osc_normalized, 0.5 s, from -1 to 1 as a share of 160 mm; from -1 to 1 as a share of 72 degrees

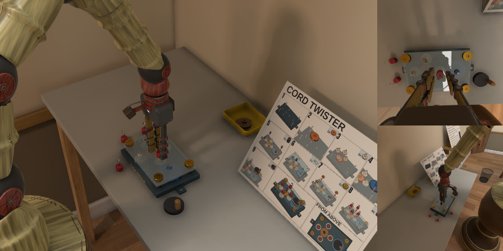R 490 222 75, 1 0 -100, 5 -100 0, 32. Base. Camera 42 -740 1034, 38 67 -64, 87 -50 -1

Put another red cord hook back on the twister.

[-0.059, 0.019, 0.276, 0.000, 0.000, 0.000, 0.51, 0.000, 0.000, 0.000]
